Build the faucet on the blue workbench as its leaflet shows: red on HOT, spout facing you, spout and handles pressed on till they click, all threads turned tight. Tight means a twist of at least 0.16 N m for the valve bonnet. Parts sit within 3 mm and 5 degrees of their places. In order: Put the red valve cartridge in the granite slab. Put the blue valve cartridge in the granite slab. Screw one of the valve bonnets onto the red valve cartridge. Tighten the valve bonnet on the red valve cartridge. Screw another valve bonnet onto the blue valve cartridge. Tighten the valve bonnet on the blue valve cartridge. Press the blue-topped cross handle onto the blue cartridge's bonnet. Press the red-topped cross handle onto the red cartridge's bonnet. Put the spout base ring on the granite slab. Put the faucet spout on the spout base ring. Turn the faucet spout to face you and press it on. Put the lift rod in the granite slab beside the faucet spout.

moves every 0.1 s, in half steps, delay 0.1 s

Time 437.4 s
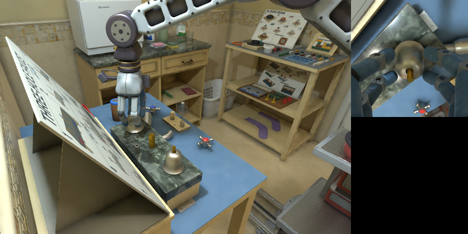C532 R469592388500600500499500600036t518474646i518526646m482526646r482474646e560502380

R500500500500394500500
R500500500500394500500
R500500500500396498500
R500500500500396498500
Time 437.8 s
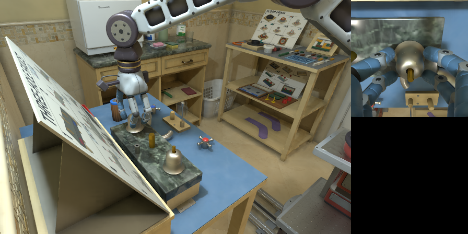C532 R469592388500600500431500572036t518474647i518526646m482526647r482474646e560502380

R500500500498396500500
R500500500498402500500
R500500500500436500500
hold
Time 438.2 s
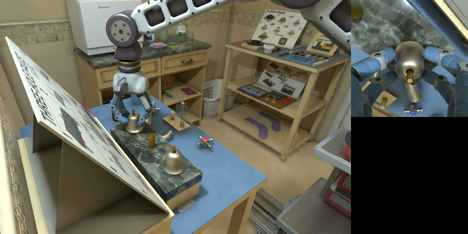C532 R469592388500600500400500508036t518474647i518526646m482526647r482474646e560502380

hold
hold
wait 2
R500502500
R500504500
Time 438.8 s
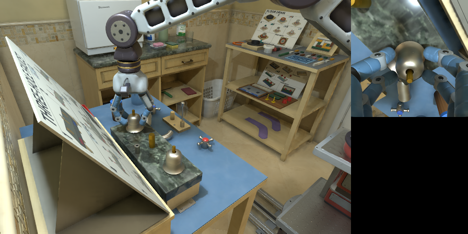C532 R469592388500600500400500497036t518474647i518526646m482526647r482474646e560502380

hold
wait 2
Rt500504500i500497501m500496500r500502501
R500500500500502500500t500508500i500494501m500492500r500506501
R500500500500504500500t500506500i500491500r500509500
